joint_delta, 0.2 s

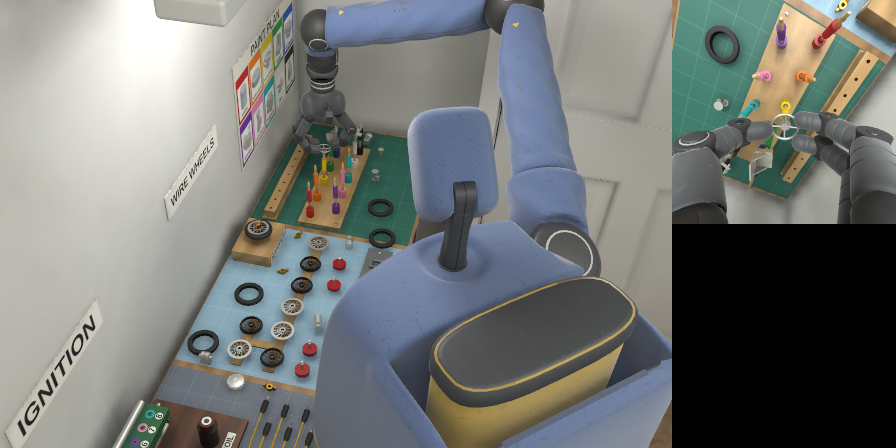R joints 119 28 -124 90 -72 26 78, 849 -207 118, -2 -1 -100, 34 94 -2, 23, tips 0 -25 158, 15 21 160, -15 21 160. Torso joints 560. Base. Camera -551 519 1249, 66 -36 -66, -47 -88 1

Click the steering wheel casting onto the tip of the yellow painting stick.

R499500500501501499501498t500501499i500499500m500500500 B500500500
